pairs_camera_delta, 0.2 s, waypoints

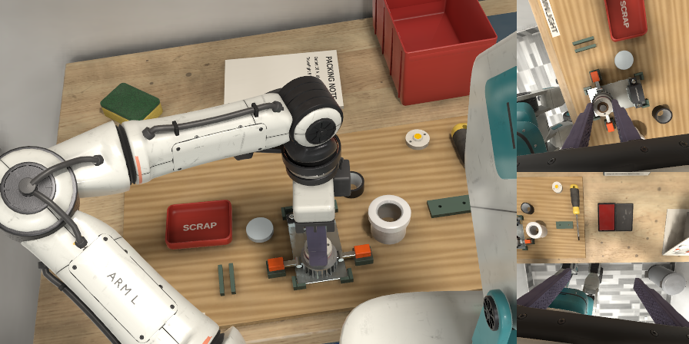R 431 -21 750, 11 63 77, 99 -2 -12, 128. L 82 98 954, 10 64 76, 3 -77 64, 37. Camera 871, -11 -63 -77

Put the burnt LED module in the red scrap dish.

R: position x=+0 y=+0 z=+0 rotation rx=+0.0 ry=+0.1 rz=+0.1 | L: position x=+0 y=-2 z=-2 rotation rx=+0.1 ry=+0.0 rz=-0.1 grip=-1
